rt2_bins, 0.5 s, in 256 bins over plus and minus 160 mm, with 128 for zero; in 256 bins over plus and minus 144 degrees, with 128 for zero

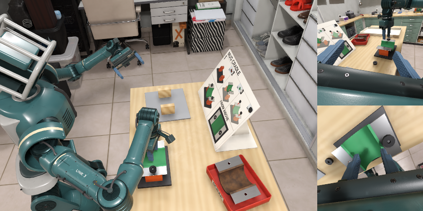R 397 -272 127, 0 0 -100, -65 -76 0, 46. L 467 124 265, 11 -99 -7, -94 -8 -33, 110. Base. Camera 207 -893 997, 25 68 -69, 91 -41 -6

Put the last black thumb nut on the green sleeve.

0 166 198 117 128 128 176 148 128 128 128 128 128 128 0 128 128 128
